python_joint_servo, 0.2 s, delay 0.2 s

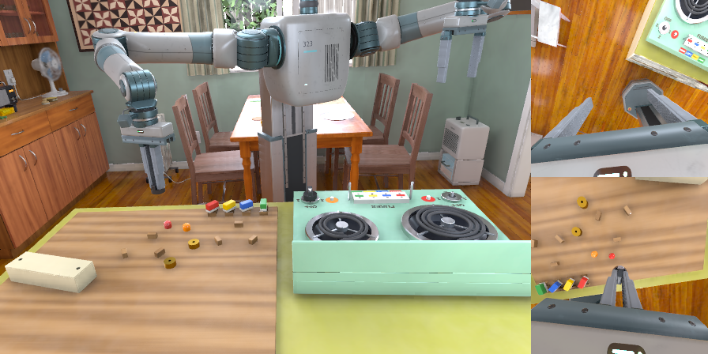R joints 77 115 -90 122 -92 76 55, 256 -633 127, 0 0 -100, -74 -68 0, 12. L joints 109 54 -86 125 -69 99 -107, 459 261 330, 0 0 -100, 0 -100 0, 128. Torso joints 776. Base. Camera 1165 -753 507, -82 40 -40, 46 89 -5
right.servo_j([1.343, 2.001, -1.577, 2.132, -1.611, 1.334, 0.966])
right.gripper.move(0.012)
left.servo_j([1.906, 0.949, -1.505, 2.183, -1.213, 1.732, -1.871])
left.gripper.move(0.128)
torso.move(0.776)
base.move(0.000, 0.000, 0.000)

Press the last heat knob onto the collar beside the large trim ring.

right.servo_j([1.346, 1.802, -1.415, 2.303, -1.582, 1.491, 0.907])
right.gripper.move(0.000)
left.servo_j([1.907, 0.949, -1.504, 2.183, -1.211, 1.732, -1.872])
torso.move(0.775)
